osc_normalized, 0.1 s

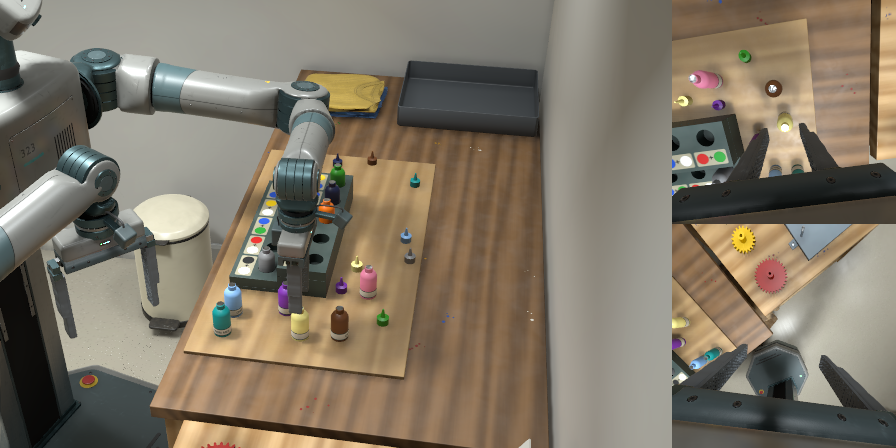R 440 -266 248, 0 0 -100, -54 -84 0, 128. L 620 41 108, 0 0 -100, 25 -97 0, 54. Base. Camera 1209 -1159 1211, -32 75 -57, 92 40 0

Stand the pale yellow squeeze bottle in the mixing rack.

[0.000, 0.000, 0.000, 0.000, 0.000, 0.000, -1.00, -0.001, -0.002, -0.021, 0.000, 0.000, 0.000, 0.16, 0.000, 0.000, 0.000]
